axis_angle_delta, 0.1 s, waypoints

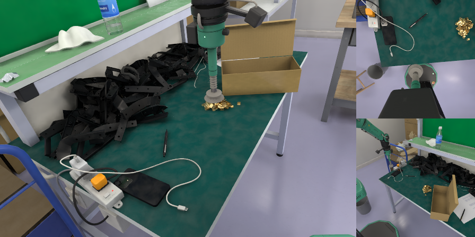R 482 75 252, 3 -3 -100, 0 -100 3, 40. Camera 254 502 544, 51 -64 -57, -83 -55 -13

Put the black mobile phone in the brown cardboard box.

position: 3.8 4.5 -5.6; rotation: 0.73 0.68 0.03 2.2
